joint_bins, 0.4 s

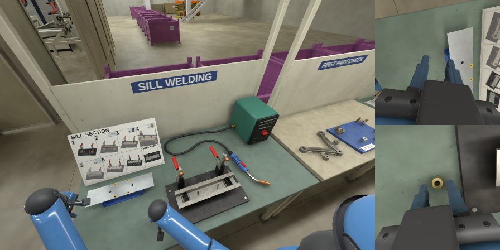R joints -47 3 95 -9 -86 38, 398 67 51, 26 4 -97, 15 -99 0, 36. L joints 30 4 121 0 -110 48, 431 418 199, 24 13 -96, 95 -22 21, 32. Torso joints 803. Base. Camera 113 -15 887, 74 -14 -66, -18 -98 0

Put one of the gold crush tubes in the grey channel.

130 130 112 129 143 128 98 128 128 128 128 128 128 87 128 128 128 128
